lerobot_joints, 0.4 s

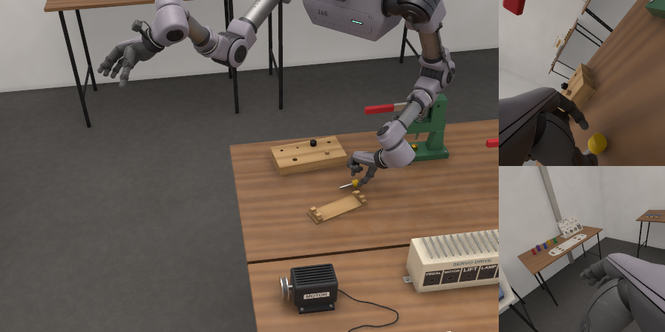R joints 60 0 81 136 103 -82, 722 -307 555, 69 -13 -71, -27 -96 -9, 96, tips 15 -12 123, 26 105 124, 5 106 125, -16 106 122, -40 102 103. L joints -35 4 113 54 -83 -130, 148 136 41, 28 -29 -92, 44 89 -15, 21, tips 15 -22 124, 23 -72 126, 5 -44 75, -11 -40 66, -27 -38 60. Torso joints 628. Base. Camera 1555 856 1330, -60 -51 -62, -62 78 -4
{"right_j1.pos": 59.6, "right_j2.pos": 0.0, "right_j3.pos": 80.8, "right_j4.pos": 135.6, "right_j5.pos": 103.5, "right_j6.pos": -82.4, "right_grip.pos": 100, "right_thumb_x.pos": 15.0, "right_thumb_y.pos": -12.1, "right_thumb_z.pos": 123.1, "right_index_x.pos": 25.9, "right_index_y.pos": 105.4, "right_index_z.pos": 124.4, "right_middle_x.pos": 5.0, "right_middle_y.pos": 106.4, "right_middle_z.pos": 125.3, "right_ring_x.pos": -16.1, "right_ring_y.pos": 106.2, "right_ring_z.pos": 121.7, "right_little_x.pos": -39.7, "right_little_y.pos": 102.0, "right_little_z.pos": 103.2, "left_j1.pos": -35.2, "left_j2.pos": 3.8, "left_j3.pos": 112.9, "left_j4.pos": 53.6, "left_j5.pos": -83.4, "left_j6.pos": -129.5, "left_grip.pos": 22, "left_thumb_x.pos": 15.1, "left_thumb_y.pos": -21.7, "left_thumb_z.pos": 124.4, "left_index_x.pos": 22.7, "left_index_y.pos": -71.7, "left_index_z.pos": 125.5, "left_middle_x.pos": 5.0, "left_middle_y.pos": -43.7, "left_middle_z.pos": 74.5, "left_ring_x.pos": -11.3, "left_ring_y.pos": -40.2, "left_ring_z.pos": 66.0, "left_little_x.pos": -27.0, "left_little_y.pos": -37.6, "left_little_z.pos": 59.6, "t1.pos": 628.1, "forward.pos": 0.0, "left.pos": 0.0, "turn_left.pos": 0.0}

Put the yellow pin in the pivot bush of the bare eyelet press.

{"right_j1.pos": 59.6, "right_j2.pos": 0.0, "right_j3.pos": 80.8, "right_j4.pos": 135.6, "right_j5.pos": 103.5, "right_j6.pos": -82.4, "right_grip.pos": 100, "right_thumb_x.pos": 15.0, "right_thumb_y.pos": -12.0, "right_thumb_z.pos": 123.1, "right_index_x.pos": 25.9, "right_index_y.pos": 105.4, "right_index_z.pos": 124.4, "right_middle_x.pos": 5.0, "right_middle_y.pos": 106.3, "right_middle_z.pos": 125.3, "right_ring_x.pos": -16.1, "right_ring_y.pos": 106.2, "right_ring_z.pos": 121.8, "right_little_x.pos": -39.7, "right_little_y.pos": 102.0, "right_little_z.pos": 103.2, "left_j1.pos": -33.7, "left_j2.pos": 3.4, "left_j3.pos": 108.5, "left_j4.pos": 53.5, "left_j5.pos": -81.8, "left_j6.pos": -132.0, "left_grip.pos": 10, "left_thumb_x.pos": 15.1, "left_thumb_y.pos": -29.3, "left_thumb_z.pos": 124.3, "left_index_x.pos": 22.4, "left_index_y.pos": -63.3, "left_index_z.pos": 125.5, "left_middle_x.pos": 5.0, "left_middle_y.pos": -43.2, "left_middle_z.pos": 74.5, "left_ring_x.pos": -11.5, "left_ring_y.pos": -40.3, "left_ring_z.pos": 65.4, "left_little_x.pos": -27.0, "left_little_y.pos": -37.5, "left_little_z.pos": 59.9, "t1.pos": 628.1, "forward.pos": 0.0, "left.pos": -0.2, "turn_left.pos": 0.0}
